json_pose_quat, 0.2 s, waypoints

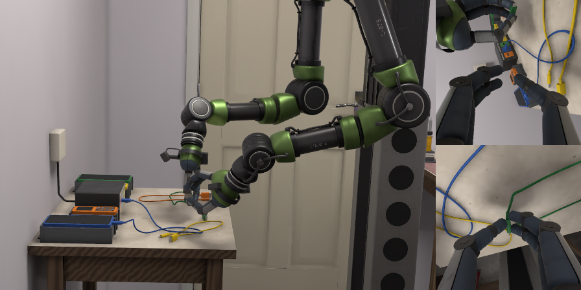R 398 -54 881, -1 -7 -100, -18 -98 7, 2, tips 0 -10 144, 12 9 146, -12 9 147. L 394 86 932, 67 -68 -30, -1 40 -92, 17, tips 0 17 145, 12 -17 147, -12 -16 147. Base. Camera 393 1727 1347, -4 -98 -17, -100 3 3
{"right": {"position": [0.398, -0.054, 0.881], "rotation": [0.036, 0.995, -0.091, -0.002], "gripper": 0.002, "thumb": [0.000, -0.010, 0.144], "index": [0.012, 0.009, 0.146], "middle": [-0.012, 0.009, 0.147]}, "left": {"position": [0.394, 0.086, 0.932], "rotation": [0.299, -0.201, 0.780, -0.512], "gripper": 0.017, "thumb": [0.000, 0.017, 0.145], "index": [0.012, -0.017, 0.147], "middle": [-0.012, -0.016, 0.147]}, "base": [0.000, 0.000, 0.000]}

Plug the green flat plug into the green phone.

{"right": {"position": [0.403, -0.056, 0.886], "rotation": [0.038, 0.997, 0.070, 0.003], "gripper": 0.000, "thumb": [0.000, -0.003, 0.142], "index": [0.012, 0.002, 0.143], "middle": [-0.012, 0.002, 0.144]}, "left": {"position": [0.393, 0.086, 0.932], "rotation": [0.298, -0.199, 0.780, -0.513], "thumb": [0.000, 0.018, 0.146]}, "base": [0.000, -0.001, 0.000]}
